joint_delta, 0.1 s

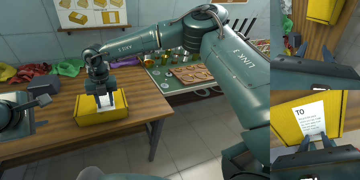R joints 110 12 -115 84 -63 74 68, 467 -19 82, -7 1 -100, -7 -100 -1, 40. L joints 125 55 -123 139 -125 65 -1, 437 183 139, 67 -6 -74, -74 5 -67, 50. Torso joints 262. Base. Camera 110 -28 439, 72 -25 -64, -33 -95 0

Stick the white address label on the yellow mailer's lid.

R492498496497496495499500 L501503499497504498493500
